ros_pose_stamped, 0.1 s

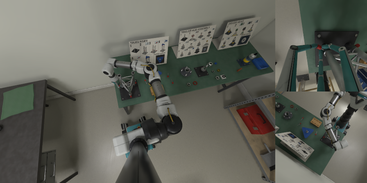R 548 13 850, -12 -18 -98, -53 -82 22, 14, tips 0 -21 200, 8 4 200, -9 3 199. Base. Camera 57 -22 1867, 34 -11 -93, -31 -95 0
pose: {position: {x: 0.5479, y: 0.0128, z: 0.8498}, orientation: {x: 0.952, y: -0.284, z: -0.034, w: 0.104}}
gripper: {position: 0.0135}
thumb: {thumb_x: 0.0000, thumb_y: -0.0214, thumb_z: 0.1996}
index: {index_x: 0.0080, index_y: 0.0038, index_z: 0.1996}
middle: {middle_x: -0.0085, middle_y: 0.0035, middle_z: 0.1995}
base: {forward: 0.0000, left: 0.0000, turn_left: 0.000}

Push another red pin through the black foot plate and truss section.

pose: {position: {x: 0.5482, y: 0.0128, z: 0.8508}, orientation: {x: 0.951, y: -0.284, z: -0.035, w: 0.113}}
gripper: {position: 0.0005}
thumb: {thumb_x: 0.0000, thumb_y: -0.0204, thumb_z: 0.1997}
index: {index_x: 0.0080, index_y: 0.0048, index_z: 0.1996}
middle: {middle_x: -0.0075, middle_y: 0.0045, middle_z: 0.1995}
base: {forward: 0.0000, left: 0.0001, turn_left: 0.000}
